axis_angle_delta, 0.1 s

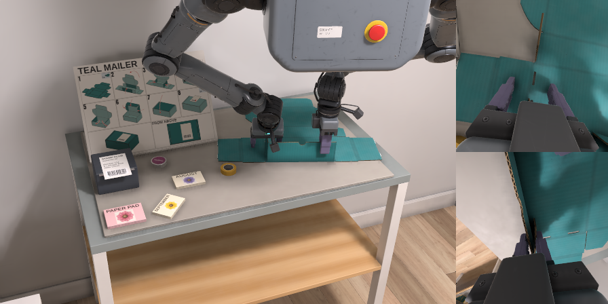R 291 -68 63, 3 0 -100, 100 -3 3, 19. L 379 105 29, 51 -2 -86, -3 -100 0, 70. Base. Camera -1185 290 1016, 84 -3 -55, -4 -100 0

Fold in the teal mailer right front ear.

right position: 0.0 -0.2 -0.1; gripper: 5.2
left position: 0.1 0.1 -0.9; rotation: 0.40 -0.91 0.00 0.5
base: 0.0 0.0 0.0
